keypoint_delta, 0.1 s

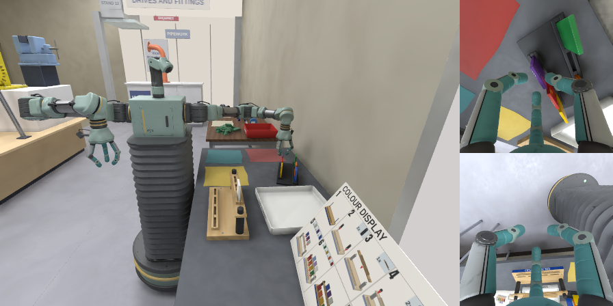R -514 387 862, 1 100 0, 56 0 83, 44, tips 0 -30 146, 26 15 147, -26 15 146. L 335 505 1297, 0 100 0, 97 0 -24, 34, tips 0 25 147, 22 -13 147, -22 -12 147. Base. Camera 617, 1 37 93, 100 -1 0

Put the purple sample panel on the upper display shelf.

R500500500498499496503500504t500500500i500500500m499501500 L501504499i500500500m500500500 B500500500
